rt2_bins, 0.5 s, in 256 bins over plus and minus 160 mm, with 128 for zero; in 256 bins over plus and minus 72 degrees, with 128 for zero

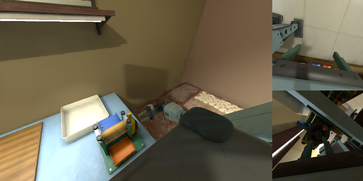R 420 -313 897, 0 100 0, -69 0 -73, 35. L 13 323 417, -1 0 -100, 2 100 0, 110. Base. Camera 101 -49 1447, 67 -46 -59, -57 -82 0

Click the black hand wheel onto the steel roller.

0 128 103 154 128 128 128 174 128 128 128 128 128 128 0 128 128 128
